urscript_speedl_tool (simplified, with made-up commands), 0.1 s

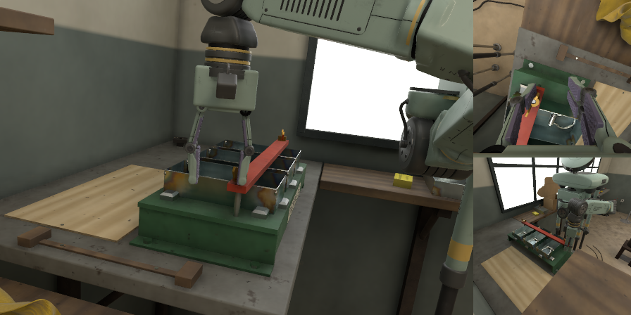R -13 145 529, 0 100 0, -100 0 -4, 57. Base. Camera 289, 2 23 97, 100 -9 0

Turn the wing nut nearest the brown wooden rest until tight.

speedl(in_tool([-0.095, 0.076, 0.001, 0.05, 0.01, -0.34]), a=5)
rq_move(135)
set_base([0.000, 0.000, 0.00])
